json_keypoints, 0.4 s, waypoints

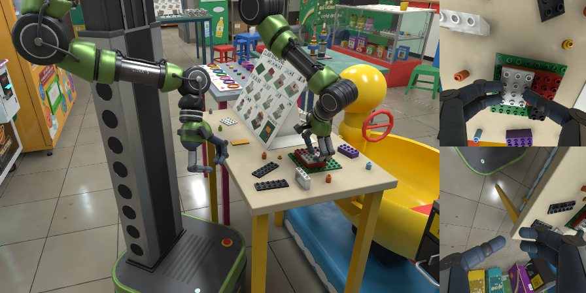R 260 -153 84, 40 15 -90, 28 92 27, 19, tips 0 -19 130, 12 17 131, -12 17 131. L 482 99 33, 0 0 -100, -68 74 0, 29, tips 0 24 129, 12 -22 130, -12 -22 131. Base. Camera 605 -820 542, -39 80 -46, 90 43 -3
{"right": {"points": [212.1, -170.3, 192.9, 254.7, -170.5, 79.0, 265.7, -134.5, 89.7], "thumb": [0.0, -18.9, 129.5], "index": [11.5, 17.4, 130.7], "middle": [-11.5, 17.4, 130.7]}, "left": {"points": [482.4, 98.9, 152.6, 465.7, 117.1, 32.6, 498.7, 81.4, 32.5], "thumb": [0.0, 23.5, 128.8], "index": [11.5, -22.1, 129.8], "middle": [-11.5, -22.4, 131.0]}, "base": [0.0, 0.0, 0.000]}

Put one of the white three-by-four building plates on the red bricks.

{"right": {"points": [212.3, -170.2, 192.4, 254.9, -170.5, 78.5, 265.9, -134.6, 89.2], "thumb": [0.0, -18.5, 129.4], "index": [11.5, 17.3, 130.8], "middle": [-11.5, 17.2, 130.8]}, "left": {"points": [487.9, 91.8, 152.5, 476.4, 104.5, 32.5, 499.3, 79.6, 32.5], "thumb": [0.0, 12.3, 123.8], "index": [11.5, -14.1, 127.3], "middle": [-11.5, -13.8, 127.2]}}
